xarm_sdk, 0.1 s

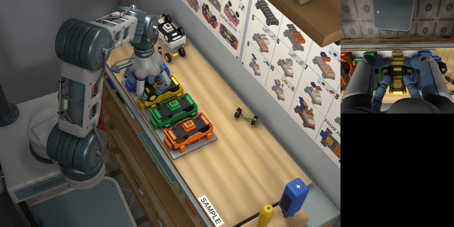R 379 71 105, 2 0 -100, 66 75 1, 49, tips 0 -33 157, 33 0 157, 0 35 157, -35 0 157. Base. Camera 51 -813 1135, 26 57 -78, 91 -42 0
arm.set_servo_cartesian([379.5, 71.3, 105.3, 179.1, 1.1, 138.9])
arm.set_gripper_position(261)
arm.move_thumb(0.0, -32.9, 157.3)
arm.move_index(33.0, 0.0, 156.7)
arm.move_middle(0.0, 35.4, 156.9)
arm.move_ring(-35.2, 0.0, 157.3)
base.move(0.0, 0.0, 0.0)

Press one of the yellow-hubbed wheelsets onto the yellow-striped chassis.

arm.set_servo_cartesian([379.3, 71.2, 98.7, 179.1, 1.1, 138.9])
arm.set_gripper_position(181)
arm.move_thumb(0.0, -30.4, 156.8)
arm.move_index(29.0, 0.0, 156.2)
arm.move_middle(0.0, 31.3, 156.4)
arm.move_ring(-31.1, 0.0, 156.8)
base.move(0.1, 0.0, 0.0)
